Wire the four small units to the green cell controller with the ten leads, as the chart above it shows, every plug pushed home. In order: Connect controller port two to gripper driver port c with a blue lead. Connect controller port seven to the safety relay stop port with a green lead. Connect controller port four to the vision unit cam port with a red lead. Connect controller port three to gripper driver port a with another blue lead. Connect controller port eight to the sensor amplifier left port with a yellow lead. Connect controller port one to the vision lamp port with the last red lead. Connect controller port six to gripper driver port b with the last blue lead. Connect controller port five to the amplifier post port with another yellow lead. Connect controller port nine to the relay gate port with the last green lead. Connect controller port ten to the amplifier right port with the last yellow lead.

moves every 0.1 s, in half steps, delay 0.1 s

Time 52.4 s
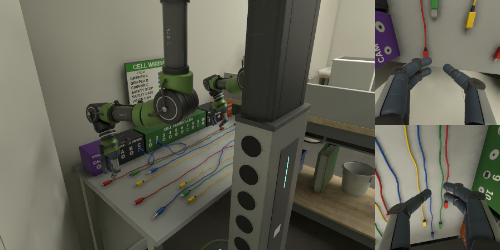C522 R544630569492599513424486564023t500479645i512519646m488520647e570551497 L427630448486599507568515428022t500520645i512481647m488481646e495551414

hold
L501500499
hold
R501500499 B500497500
B501488500
R503500500 B503476500
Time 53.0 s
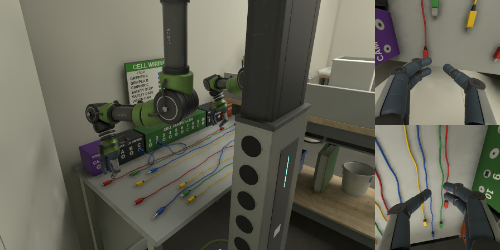C522 R544629569492599513425486564023t500479645i512519646m488520647e570551497 L427630448486599507569515429022t500520645i512481647m488481646e495551415

B504463500
B505452500
B505443500
B506438500
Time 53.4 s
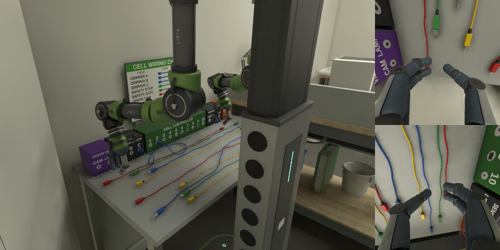C522 R552629579493599513425486564023t500479645i512519646m488520647e578551508 L435630458486599507569515429022t500520645i512481647m488481646e504551425

B506437500
B506440500
B505445500
L497500494500500500500 B505453500
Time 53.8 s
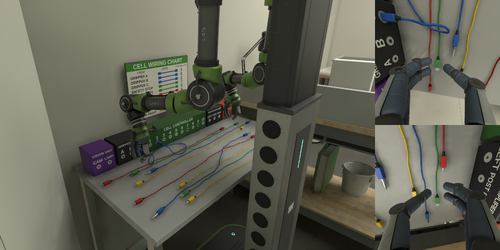C522 R569630600492599513425486564023t500479645i512519646m488520647e594551527 L452630479486599507569515429022t500520645i512481647m488481646e520551445

B504463500
B503475500
B501488500
L497502494
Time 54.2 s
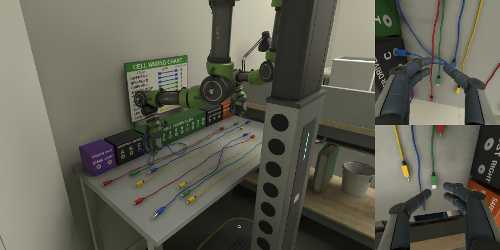C522 R579630613492599512425486564023t500479645i512519646m488520647e604551540 L462629492486599507569515429022t500520645i512481647m488481646e530551458

hold
hold
hold
hold
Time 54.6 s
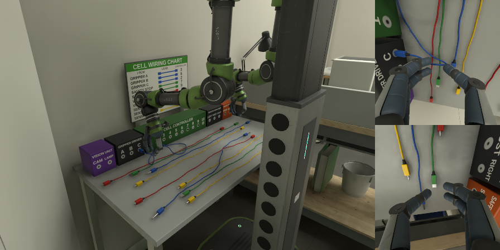C522 R578629612493599513425486564023t500479645i512519646m488520647e605551540 L461630491486599507569515429022t500520645i512481647m488481646e530551458

hold
hold
hold
hold
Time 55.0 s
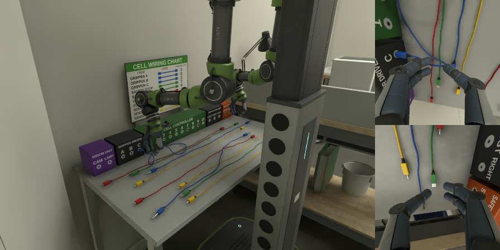C522 R579630613492599513425486564023t500479645i512519646m488520647e605551540 L462630492486599507569515429022t500520645i512481647m488481646e530551458

R499504496 L480500477
R497512497 L462498459
R497520497 L437498433
R499526499 L420500416
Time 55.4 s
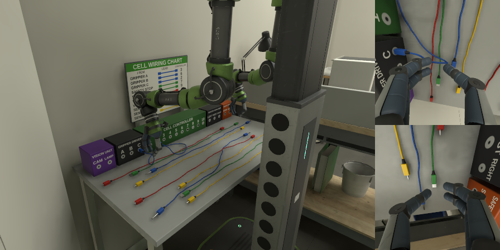C522 R579630612492599513425486564023t500479645i512519646m488520647e604551541 L460630489486599507569515429022t500520645i512481647m488481646e529551458

R500526497 L416508409
R500524497 L422518411499500499500
R501520499501500499500 L443534436
R501516499 L465544461
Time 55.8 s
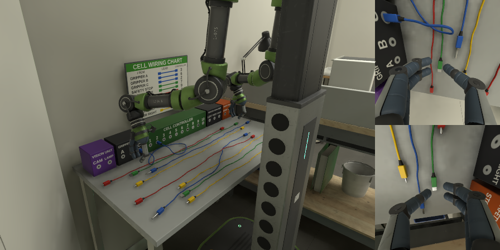C522 R578634612492599513425486564023t500479645i512519646m488520647e604551542 L447631476487599508569515429022t500520645i512481647m488481646e523551461

L486536483
hold
R503502500 L501506499
hold
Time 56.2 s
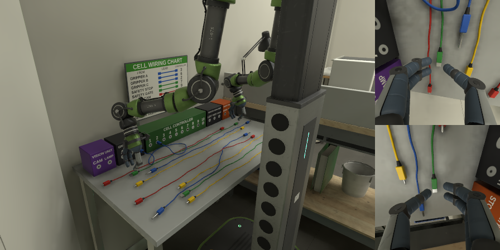C522 R578637612493599513425486564023t500479645i512519646m488520647e604551542 L443637471487599507569514429022t500520645i512481647m488481646e517551462

R501500499
hold
hold
hold
hold
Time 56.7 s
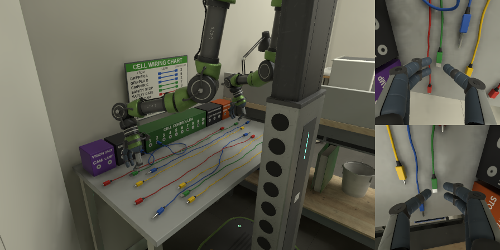C522 R578637612493599513425486564023t500479645i512519646m488520647e604551542 L443637472487599507569514429022t500520645i512481647m488481646e517551462

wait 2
R500504497499502499500 L504504501499498499500
R497510494497502497500 L507510504497500497500
R496516493496504496500 L508516506493500496500
R494518491494504494500 L510518507493500496500
R496520490494504494500 L508520506494500494500
